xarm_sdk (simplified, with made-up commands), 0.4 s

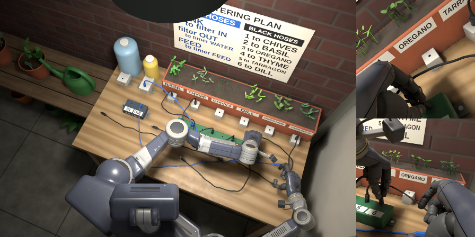R 545 -256 961, 19 64 -74, 87 23 42, 26, tips 16 19 107, 17 76 108, 6 43 74, -10 40 66, -21 39 60. L 616 -104 931, 9 -2 -100, -96 -26 -8, 1, tips 15 -39 124, 24 -53 125, 7 -55 125, -10 -42 60, -22 -41 54. Base. Camera -10 -162 2372, 33 27 -91, 60 -80 -2
right.set_servo_cartesian([545.3, -255.7, 961.2, 150.2, -31.3, 121.5])
right.set_gripper_position(228)
right.move_thumb(16.1, 18.6, 106.8)
right.move_index(16.6, 75.6, 107.9)
right.move_middle(6.3, 43.1, 74.0)
right.move_ring(-9.9, 39.8, 65.8)
right.move_little(-21.4, 39.3, 59.6)
left.set_servo_cartesian([615.8, -104.0, 930.9, -175.4, -2.5, -75.2])
left.set_gripper_position(6)
left.move_thumb(15.0, -38.6, 124.3)
left.move_index(23.6, -53.2, 125.1)
left.move_middle(6.9, -55.2, 125.3)
left.move_ring(-9.9, -41.6, 59.9)
left.move_little(-21.7, -40.7, 54.1)
base.move(0.0, 0.0, 0.0)

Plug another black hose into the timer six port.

right.set_servo_cartesian([545.5, -255.8, 961.3, 150.2, -31.2, 121.5])
right.set_gripper_position(230)
right.move_thumb(16.0, 18.6, 106.8)
right.move_index(16.6, 75.5, 108.0)
right.move_middle(6.3, 43.1, 74.1)
right.move_ring(-9.9, 39.9, 66.0)
right.move_little(-20.8, 38.9, 59.1)
left.set_servo_cartesian([617.4, -107.1, 927.1, -175.5, -2.5, -75.2])
left.set_gripper_position(0)
left.move_thumb(15.2, -43.4, 123.1)
left.move_index(23.1, -51.3, 124.4)
left.move_middle(6.3, -52.4, 123.9)
left.move_ring(-9.6, -41.5, 59.5)
left.move_little(-21.4, -40.7, 54.1)
